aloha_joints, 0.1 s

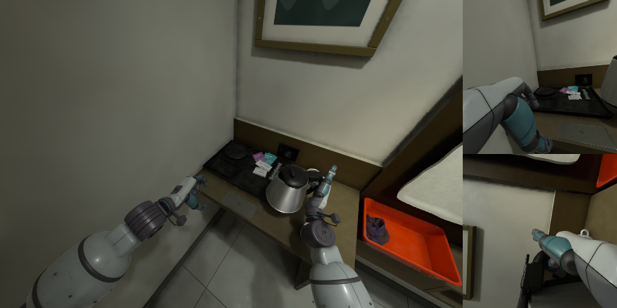R joints 6 15 0 118 109 17 15, 645 -298 992, 83 41 39, 51 -84 -20, 0, tips 83 118 99, 31 46 74, 7 55 72. L joints 15 45 -21 135 14 -45 57, 555 127 910, 33 -47 -82, -93 0 -37, 46, tips 21 -10 153, 22 -98 148, 9 -54 93. Torso joints 496. Base. Head 2 42. Camera 188 2 1470, 74 3 -67, 4 -100 0
[0.270, 0.778, -0.371, 2.353, 0.239, -0.790, 0.997, 0.39, 0.021, -0.010, 0.153, 0.022, -0.098, 0.148, 0.009, -0.054, 0.093, 0.111, 0.254, -0.008, 2.064, 1.904, 0.305, 0.261, 0.00, 0.083, 0.118, 0.099, 0.031, 0.046, 0.074, 0.007, 0.055, 0.072, 0.496, 0.000, 0.000, 0.000, 0.036, 0.732]

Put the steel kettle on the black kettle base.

[0.265, 0.778, -0.370, 2.356, 0.238, -0.788, 0.998, 0.28, 0.023, -0.021, 0.138, 0.025, -0.090, 0.135, 0.009, -0.054, 0.093, 0.267, 0.203, -0.165, 2.005, 1.979, 0.611, 0.070, 0.00, 0.083, 0.118, 0.099, 0.032, 0.049, 0.073, 0.007, 0.057, 0.068, 0.497, 0.000, 0.000, 0.000, 0.036, 0.732]
